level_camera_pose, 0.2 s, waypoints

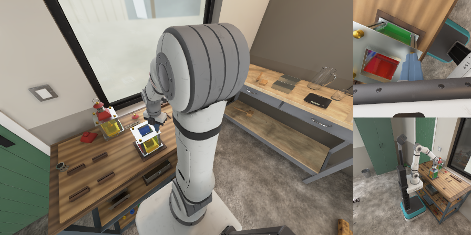R -110 507 431, -1 100 2, 92 2 -40, 0. Base. Camera 707, 0 70 72, 100 0 0
R472627358499600502592502460000 B500500500

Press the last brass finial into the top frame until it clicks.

R470624357500600501592500461040
